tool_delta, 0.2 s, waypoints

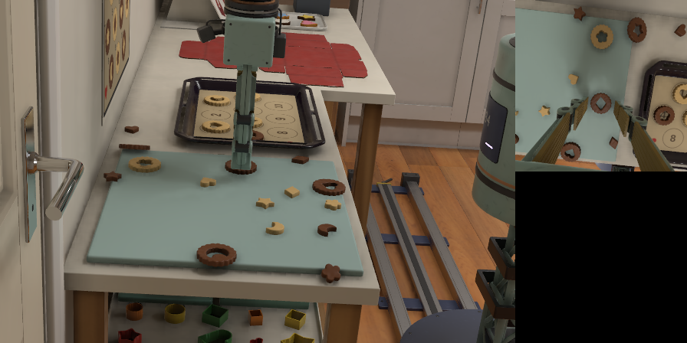R 12 547 1404, 0 100 0, 0 0 100, 67. Camera 1399, 3 39 92, 100 -7 0

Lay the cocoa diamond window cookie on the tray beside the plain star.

R498499513500500500500
